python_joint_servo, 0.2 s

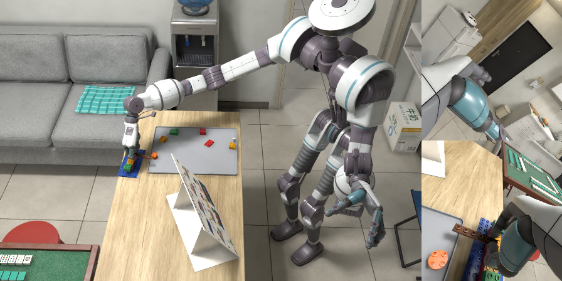R joints 55 39 -24 64 72 -67 -48, 807 -435 61, -2 1 -100, 73 68 -1, 2, tips 24 41 133, 27 72 135, 9 56 79. L joints 31 17 35 138 -11 -78 94, 542 621 524, 96 22 -16, 22 -98 0, 119, tips 21 14 152, 30 -130 154, 6 -130 154. Torso joints 519. Base. Camera 1315 1076 1616, -39 -62 -68, -85 53 0
right.servo_j([0.958, 0.688, -0.416, 1.109, 1.257, -1.172, -0.839])
right.gripper.move(0.002)
right.move_thumb(0.024, 0.041, 0.133)
right.move_index(0.027, 0.072, 0.135)
right.move_middle(0.009, 0.056, 0.079)
left.servo_j([0.549, 0.297, 0.614, 2.412, -0.194, -1.366, 1.633])
left.gripper.move(0.119)
left.move_thumb(0.021, 0.014, 0.152)
left.move_index(0.030, -0.130, 0.154)
left.move_middle(0.006, -0.130, 0.154)
torso.move(0.519)
base.move(0.000, 0.000, 0.000)

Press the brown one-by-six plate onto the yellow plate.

right.servo_j([1.093, 0.621, -0.443, 0.880, 1.279, -1.211, -1.035])
right.gripper.move(0.000)
right.move_thumb(0.025, 0.047, 0.131)
right.move_index(0.028, 0.067, 0.133)
left.servo_j([0.548, 0.297, 0.616, 2.413, -0.190, -1.365, 1.632])
left.move_thumb(0.021, 0.013, 0.152)
